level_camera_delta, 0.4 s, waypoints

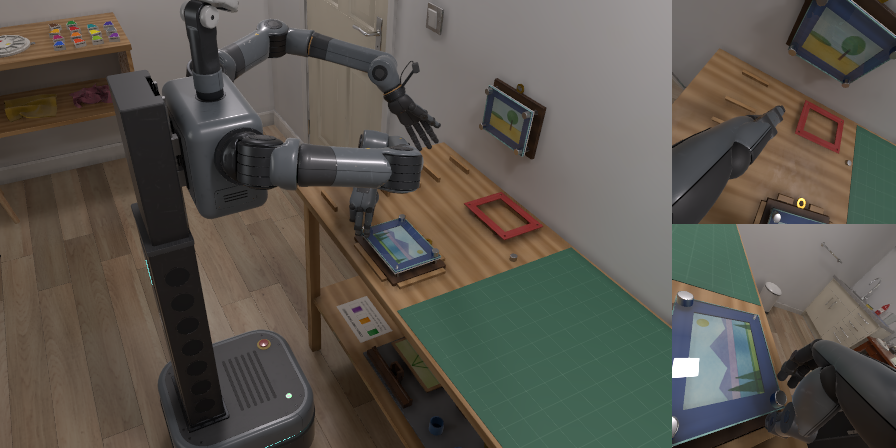R 88 1007 1288, 0 100 0, -29 1 -96, 44, tips 17 16 124, 26 77 125, 6 77 125, -13 40 65. L 249 838 1469, 29 50 -82, -45 -68 -57, 27, tips 58 -103 74, 33 -140 101, 6 -153 101, -22 -144 97. Base. Camera 1867, 0 61 79, 100 0 0

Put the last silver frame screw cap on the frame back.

R500489499499440499501t500500500i500501500m500500500r500500502 L500500500500500500499t500500500i501497496m500501501r500500500 B500500500
